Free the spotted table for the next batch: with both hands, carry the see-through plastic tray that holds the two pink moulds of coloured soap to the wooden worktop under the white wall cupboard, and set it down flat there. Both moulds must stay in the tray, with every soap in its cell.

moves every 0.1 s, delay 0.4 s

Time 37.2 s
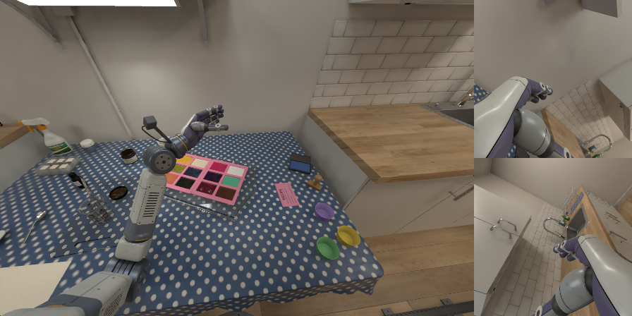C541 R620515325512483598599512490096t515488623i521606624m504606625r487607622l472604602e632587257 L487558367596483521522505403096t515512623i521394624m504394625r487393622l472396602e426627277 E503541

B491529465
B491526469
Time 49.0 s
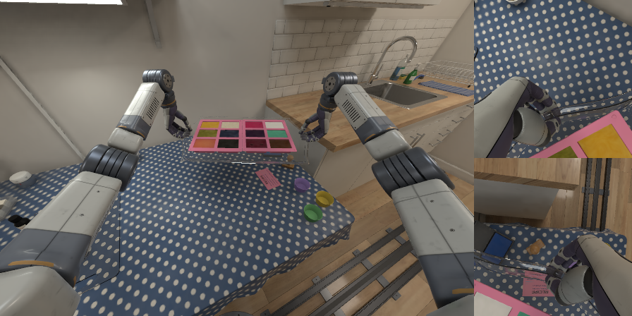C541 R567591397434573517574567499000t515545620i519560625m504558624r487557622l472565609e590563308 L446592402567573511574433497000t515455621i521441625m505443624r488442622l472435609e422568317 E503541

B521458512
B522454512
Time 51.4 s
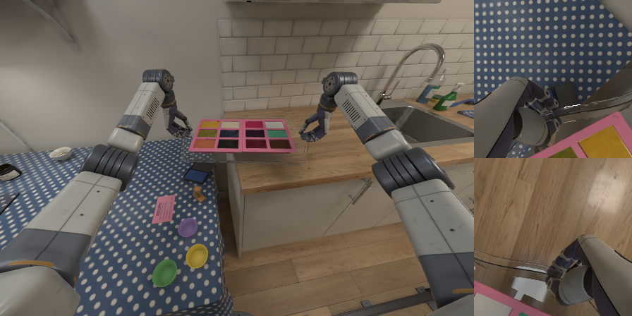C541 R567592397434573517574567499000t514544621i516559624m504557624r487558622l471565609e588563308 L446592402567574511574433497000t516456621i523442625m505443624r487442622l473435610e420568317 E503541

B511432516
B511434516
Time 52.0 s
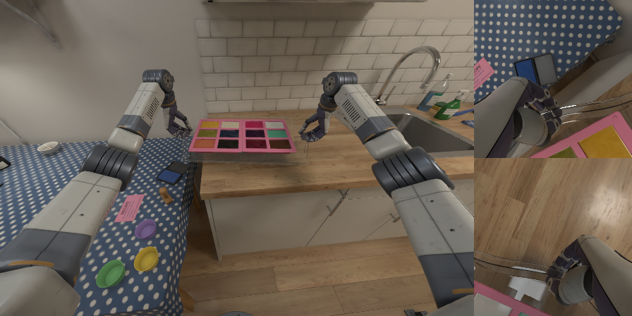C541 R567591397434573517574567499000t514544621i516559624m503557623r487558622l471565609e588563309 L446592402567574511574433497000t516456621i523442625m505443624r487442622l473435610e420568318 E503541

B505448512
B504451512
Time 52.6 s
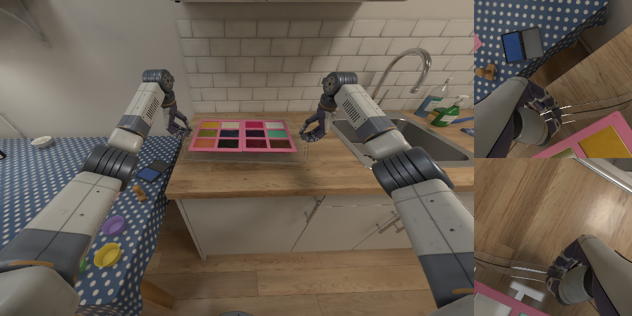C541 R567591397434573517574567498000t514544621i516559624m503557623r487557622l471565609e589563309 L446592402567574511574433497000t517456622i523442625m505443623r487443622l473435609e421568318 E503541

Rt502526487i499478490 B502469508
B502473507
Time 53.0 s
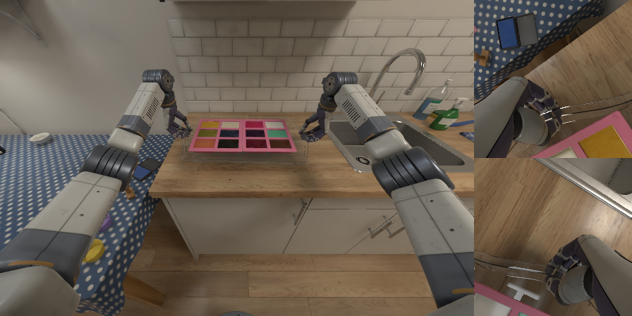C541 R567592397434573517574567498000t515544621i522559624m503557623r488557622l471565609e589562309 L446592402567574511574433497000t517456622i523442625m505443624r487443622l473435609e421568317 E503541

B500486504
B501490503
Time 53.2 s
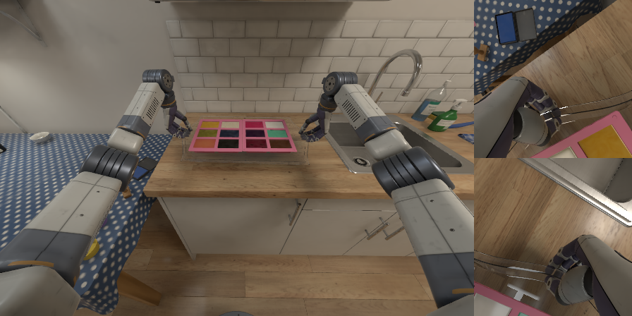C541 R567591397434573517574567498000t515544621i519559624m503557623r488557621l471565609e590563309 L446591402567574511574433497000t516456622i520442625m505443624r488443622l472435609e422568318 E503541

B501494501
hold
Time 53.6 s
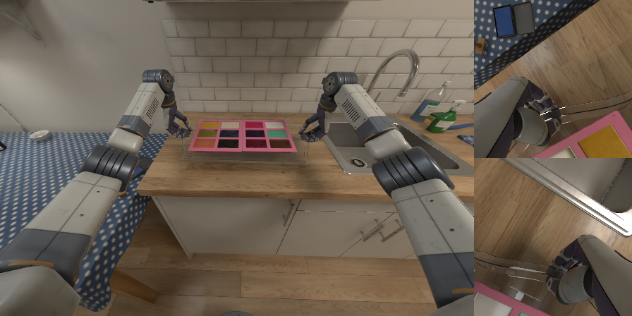C541 R567591397434573517574567498000t514544621i518559624m503557623r487557621l471564609e590563310 L445592402567574511574433497000t516456622i520442625m505443624r488443622l472436609e422568318 E503541

hold
hold
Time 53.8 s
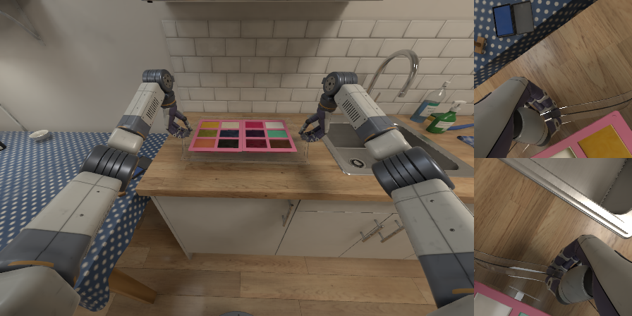C541 R567592397434573517574567498000t514544621i518559624m503557624r487557621l471565609e591562309 L446592402567574511574433497000t516456622i520442625m505443624r488443622l472436609e423568317 E503541

hold
R501503498500500500500 L499502497500500500500
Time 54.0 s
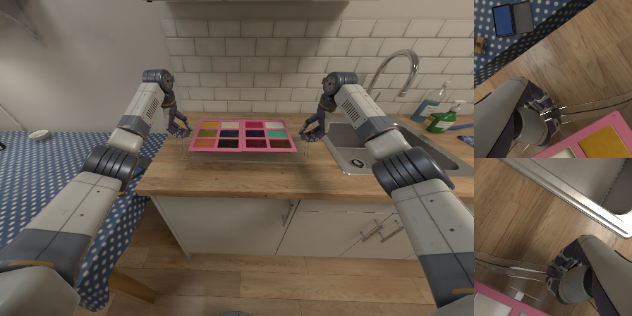C541 R567592397434573517574567498000t514544621i518559624m503557624r487557621l471565609e591562309 L446592402567574511574433497000t516456622i520442625m505443624r488443622l472436609e423568317 E503541

R500509498500499500500 L499509495500499500500
R500518498 L498518493
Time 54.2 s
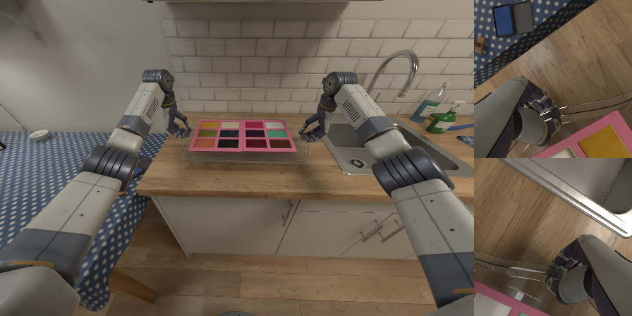C541 R567591397434573517574567498000t514544621i518559624m503557624r487557621l471565609e591563310 L446592402567573511574433497000t516456622i520442625m505443624r488443622l472436609e423568317 E503541

R500521499499499499500 L498521492499497501500
R500520499 L499519493
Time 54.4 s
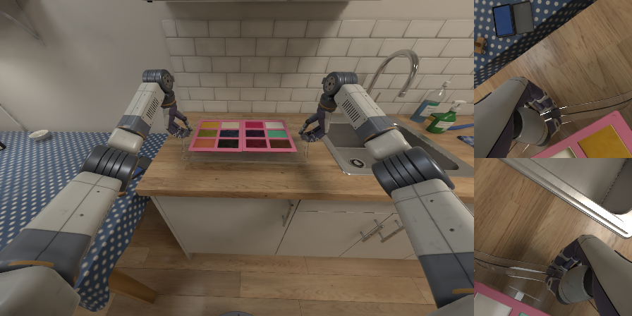C541 R567592397434573517574567498000t514544621i518559624m503557623r487557621l471565609e591562309 L446592402567574511574433497000t516456622i520442625m505443624r488443622l472436609e423568317 E503541

R500514498 L499513495
R501505497 L499505497
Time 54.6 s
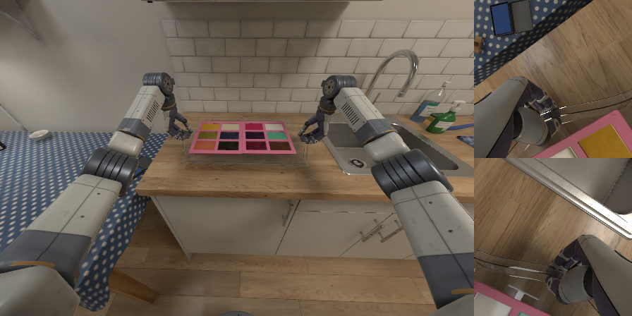C541 R567595397433572516573568499000t514544621i518559624m503557624r488557621l471564609e591564309 L446595401567573511574433496000t516456622i520442625m505443624r488443622l472436609e422570317 E503541

R501499497
hold
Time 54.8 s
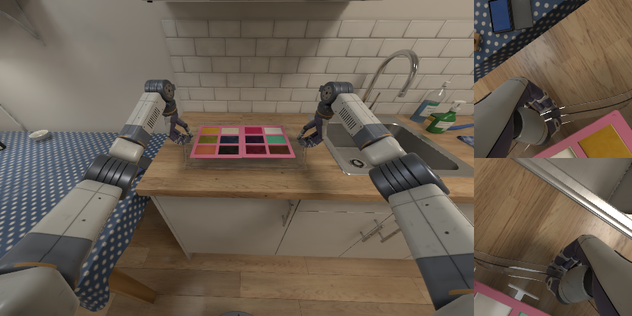C541 R567600397433573515573568500000t514544621i518559624m503557624r488557621l471564609e591566309 L445600400567573511574433498000t516456622i520442625m505443624r488443622l472436609e421574315 E503541

hold
hold
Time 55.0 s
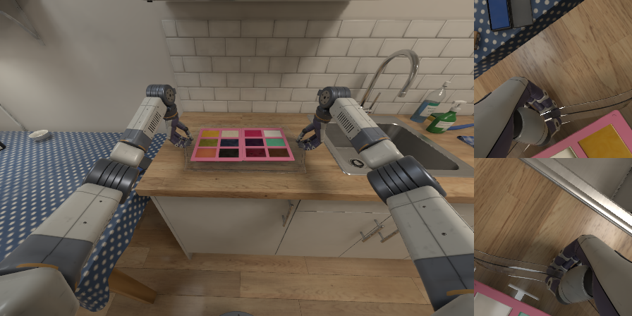C541 R567603397433573515573568500000t514544621i518559624m503557624r488557621l471564609e591568308 L445603400567573511574433498000t516456622i520442625m505443624r488443622l472436609e421577314 E503541

hold
R500495496 L499494496
R500494495
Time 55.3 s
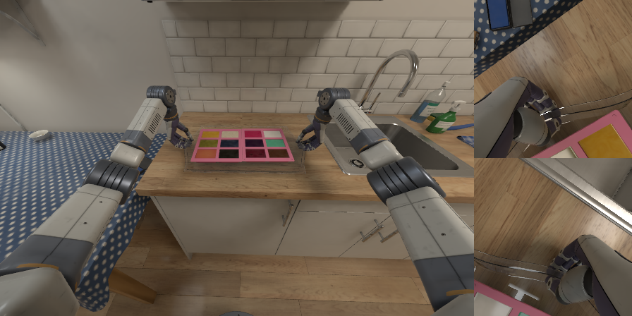C541 R567603398433573515573568500000t514544621i518559624m503557624r488557621l471564609e591569308 L445604400567573511574433498000t516456622i520442625m505443624r488443622l472436609e421577314 E503541

L499494496
hold
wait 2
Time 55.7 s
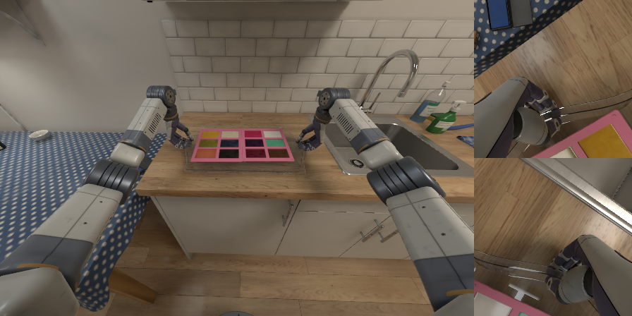C541 R567603397433573515574568500000t514544621i518559624m503557624r488557621l471564609e591569308 L445604399567573511574433498000t516456622i520442625m505443624r488443622l472436609e421577314 E503541

R501500498 L499501498
R501504498499500499500 L499505498
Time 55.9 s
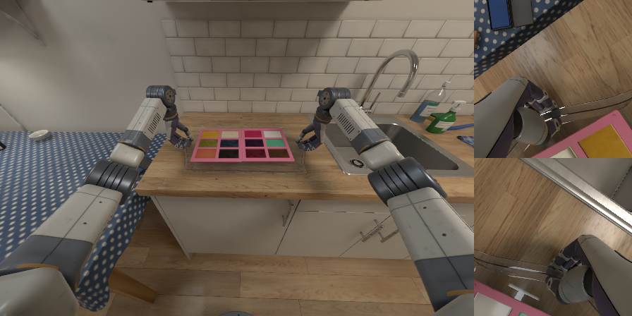C541 R567603397433573515574568500000t514544621i518559624m503557624r488557621l471564609e592569308 L445603399567573511574433498000t516456622i520442625m505443624r488443622l472436609e420578314 E503541

R501508498 L499508498
R500510498t503520490i502480491m501492496r500495498l500497500 L500509498t504477488i500517493m500508496r500503499l501503499
R500507497t501507497i501493498m500497499r500498499l500499500 L500506498t501492497i500506498m500503499r500501500l500501500
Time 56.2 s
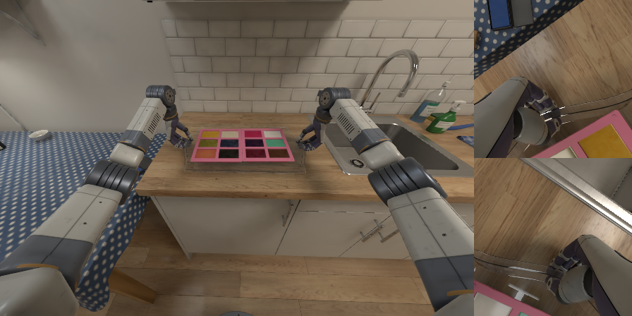C541 R567603397433573515573568500000t514544621i518559624m503557624r488557621l471564609e592569308 L445603399567573511574433498000t516456622i520442625m505443624r488443622l472436609e420578314 E503541

R500502497t500499500i499501500m500501500r500501500l500501500 L500502498t500501500i500499500m500499500r500499500l500499500
Rt499498499i498504500m500504500r500504500l500503500 L500502498t500503500i500497500m500496500r500496500l500496500
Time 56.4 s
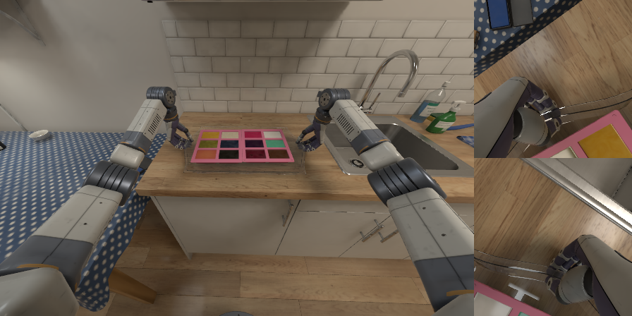C541 R567604397433573515573568500000t514544621i518559624m503557624r488557621l471564609e592569308 L445605399567573511574433498000t516456622i520442625m505443624r488443622l472436609e420578314 E503541

Rt499496500i499505500m500506500r500506500l499506500 Lt500504500i500495500m500495500r500495500l500496500
R500500500t500484501i500512500m500513501r500511500l500510500 L500501499t500516501i500488500m500487501r500490500l500489500
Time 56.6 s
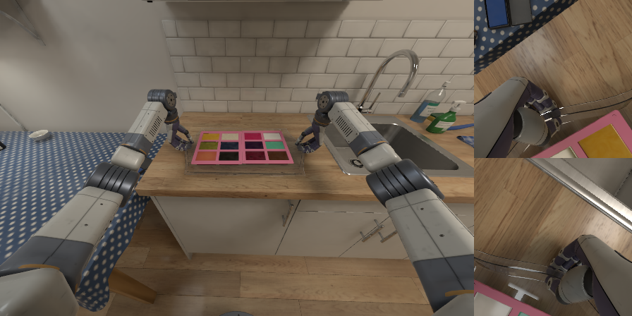C541 R567607397433573515574568500000t514544621i519559624m503557624r487557622l471564609e591571308 L445607399567573511574433498000t516456622i520442625m505443623r488443622l472436609e420580314 E503541

R501499500t500482503i501511501m500509502r500511500l501506500 Lt499520502i501490501r500489500l500494500
R501499500t501487502i502505501m501509502 L499499500t499514502i501495501m500486503r500492500l500497500
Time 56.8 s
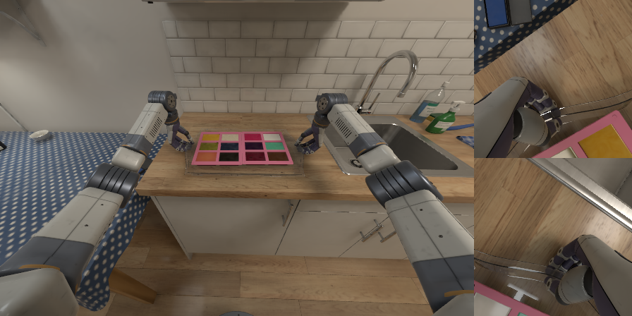C541 R567608397433573515574568500001t515542622i519560625m503557624r487557621l471565609e591571309 L445607400567573512574433498001t516457622i520441625m504443624r487443622l472436609e420580314 E503541

R502500500m501507502r500503500l501499500 L498500500i501500500m499488503
R503500500m501507501 L496500501m499488503
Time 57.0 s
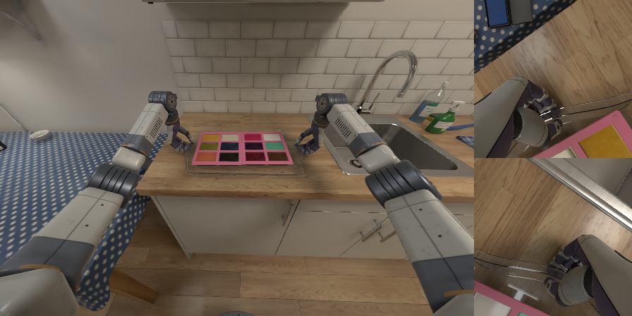C541 R567608397433573515574567500006t514541621i519562624m503560623r487560621l471567609e591571309 L445608400567574512574433498005t516460622i520439625m505441623r487440622l472433609e421580314 E503541

R504499500 L495500501
R504498500m500506501 L494500501m499491502
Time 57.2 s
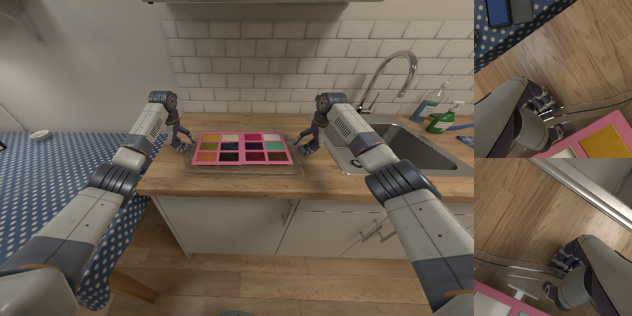C541 R567607398434573515574567500023t514530623i519570625m503566624r487567621l471573609e591571309 L445607400567574512574433498022t515471623i520431625m505437623r488433622l472427609e421580315 E503541

R505498501 L494500500
R506497501t500499500 L493499500
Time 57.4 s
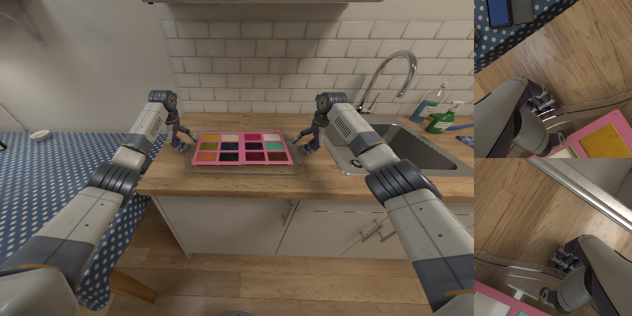C541 R567607398434573515574567499030t515525624i520571626m504567625r487571621l472573609e591571309 L445607400566574512574433498031t515477624i521430626m505433624r487430622l472427609e421580315 E503541

R507496500t500497501i500502500m499504501r500503500l500502500 L492497500t500502500i500497500m500493500r500497500l500498500
R508491500m499502501 L491493500
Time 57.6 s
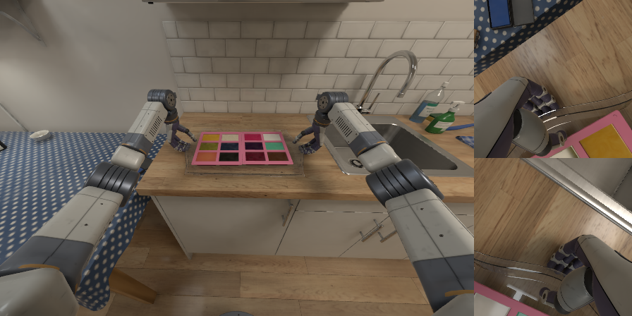C541 R568606397434573515574567499031t515524624i521570626m505570625r487571621l472573609e591570309 L444606400566574512575433498032t515477624i521431625m504429625r487430622l472427609e420579315 E503541

R508485499t500495501i500505500m500501500r500505500l500505500 L491486499t500505500i500495500m500494499r500495500l500495500
R507475495502501499500t500497500 L492476496502499501500m500501499
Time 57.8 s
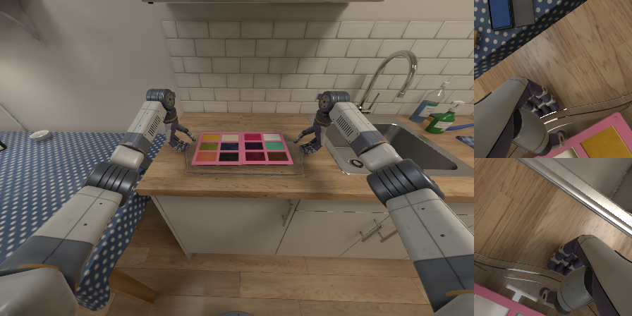C541 R569606397434573515574567499032t515524624i521570626m505573625r487570621l472573609e592570309 L444606400566574512575433499033t515477624i521431625m504427626r487430622l472427609e420579315 E503541

R504469491504503497500t500495500i500505500m500502499r500504500l500505500 L494469492504497502500t500505500i500495500r500495500l500495500
R502468486507505494500r500503500e523498488 L498468486508495505500
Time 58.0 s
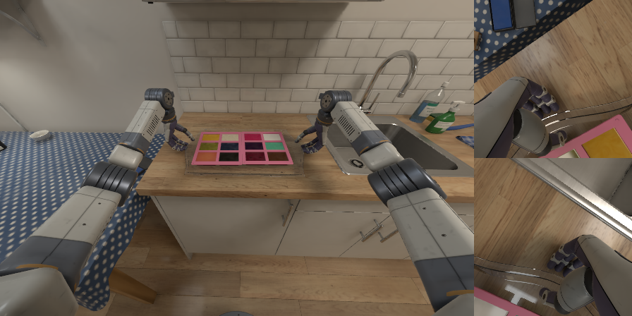C541 R571605397434573515574567499034t515523624i521570626m504575626r487571621l472573609e592569309 L442605399566574512575433499035t515477624i521430625m503424626r487429622l472427609e419578315 E503541

R499472483510507492500t500496500i500503500m500503500r500504500l500504500 L500471483511492508500t500505500i500495500m501499500r500495500l500495500e482510490
R497476480512509490500t500496500i500503500m500503500r500504500l500504500 L502475480513491509500e478510488
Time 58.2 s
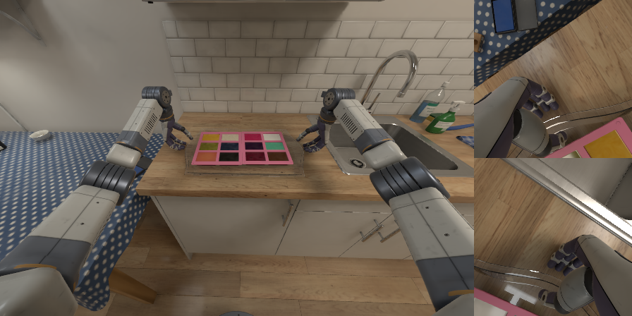C541 R572603397434573515574567499038t515521625i521573626m504576626r487574621l472575609e593568309 L440603399566574512574433499040t515479624i521427625m503420626r487427622l472425609e419577315 E503541

R495478478512509490500t500495500i500504500m500504500r500504500l500504500 L503478477514490509500t501506500i500495500m500495500r500495500l500495500e475506487
R494480473512509490500t500495500i500505500m500504500r500504500l500504500 L504480472514491509500e472501486
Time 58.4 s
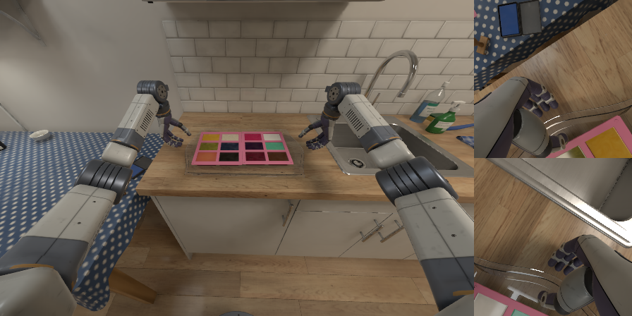C541 R573597396435574518575566500042t515519625i521576626m504576626r487576621l472578609e596567307 L439597398565574515575434498044t515482624i521425625m503421625r487424622l472422609e417577314 E503541

R493481468512509490500t500496500i500504500m500504500r500504500l500504500 L505481468513491509500t500505500i500495500m500495500r500495500l500496500e472497486
R492482462511508491500t500496500i500504500m500504500r500504500l500504500 L505482462511492508500e471491486
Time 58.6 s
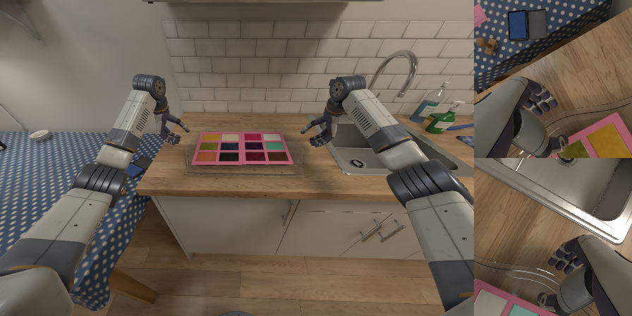C541 R574591393440576525579562500046t515516625i521577626m504578625r487578621l472580609e601567304 L439591395560576523579438498047t514484624i521422625m504422625r487421622l472420609e413579312 E503541

R492484460508506493500t500495500i500505500m500505500r500505500l500504500 L506484460509494506500t500505500i500495500m500496500r500495500l500496500e469482486
R494489465505503495500i500505500m500505500r500505500l501501500e515496487 L504488464505496504500m500496500l501499500e471478487
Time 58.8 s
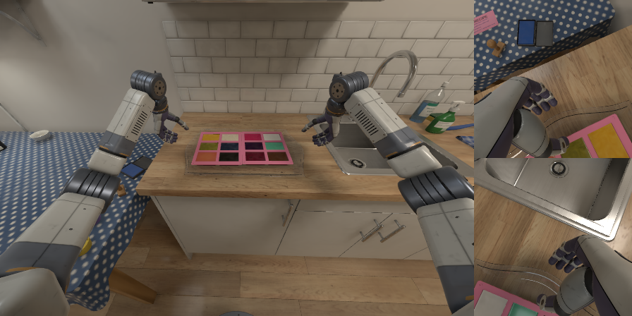C541 R573586389448577536583556500051t515514625i521579626m504580626r487581621l472583609e605569301 L439586391553577535583444498052t515486624i521420625m504420625r487419622l472417609e408580309 E503541

R495493473l500502499e514491489 L503493472502499502500m500497500l500499500e479481490
R498496485e509491493 L501497485l500499500e488488494
